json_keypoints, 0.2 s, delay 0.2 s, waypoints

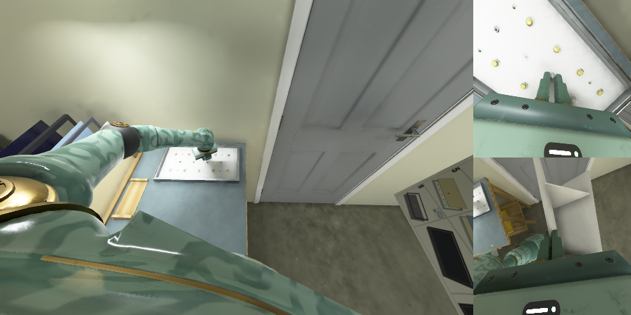R 324 -463 457, 39 19 -90, 26 -96 -9, 3. L 509 377 33, 21 26 -94, 78 -63 0, 11. Base. Head 22 51. Camera 88 28 679, 58 24 -78, 37 -93 0
{"right": {"points": [277.2, -485.4, 565.5, 321.0, -451.9, 458.3, 326.8, -473.8, 456.2]}, "left": {"points": [483.4, 344.9, 145.9, 520.7, 367.0, 33.0, 497.0, 386.3, 33.0]}, "base": [0.0, 0.0, 0.000], "head": [0.384, 0.892]}

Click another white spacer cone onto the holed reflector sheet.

{"right": {"points": [276.3, -485.6, 566.1, 320.6, -453.4, 458.8, 325.7, -472.9, 457.0]}, "left": {"points": [482.3, 344.9, 139.8, 516.2, 370.4, 27.1, 500.7, 383.0, 27.0]}, "base": [0.4, -0.2, 0.001]}
